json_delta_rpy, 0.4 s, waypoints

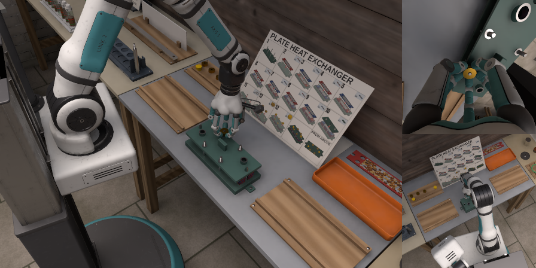R 478 -9 87, -9 -9 -99, -96 26 6, 24, tips 0 -18 147, 20 -6 147, 13 17 147, -12 16 148, -19 -6 147. Base. Camera 50 -701 886, 31 63 -71, 90 -43 2

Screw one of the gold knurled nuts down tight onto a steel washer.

{"arm": {"position": {"x": -0.2, "y": -0.5, "z": -0.6}, "rotation": {"roll": -2.0, "pitch": -3.6, "yaw": -34.1}, "grip": 0.04, "thumb": {"thumb_x": 0.0, "thumb_y": 10.9, "thumb_z": -6.8}, "index": {"index_x": -18.9, "index_y": 6.0, "index_z": -10.1}, "middle": {"middle_x": -12.4, "middle_y": -16.3, "middle_z": -10.3}, "ring": {"ring_x": 9.7, "ring_y": -13.7, "ring_z": -10.2}, "little": {"little_x": 14.4, "little_y": 4.1, "little_z": -8.9}}}
